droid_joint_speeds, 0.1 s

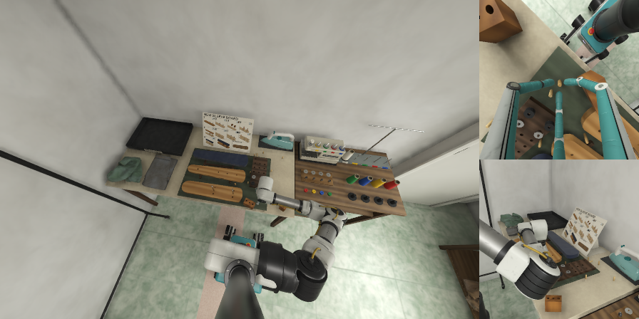R joints 50 36 -87 125 52 -92 -18, 386 -58 858, 0 -1 -100, -26 97 -1, 24, tips 0 -18 200, 16 9 200, -16 9 200. Torso joints 485. Base. Camera 41 8 1993, 48 12 -87, 23 -97 0

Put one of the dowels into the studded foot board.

[-0.03, -0.03, -0.03, -0.08, -0.05, 0.05, -0.03, 0.88, 0.000, 0.019, -0.013, -0.029, -0.020, -0.011, 0.029, -0.020, -0.011, 0.000, 0.000, 0.000, 0.00]
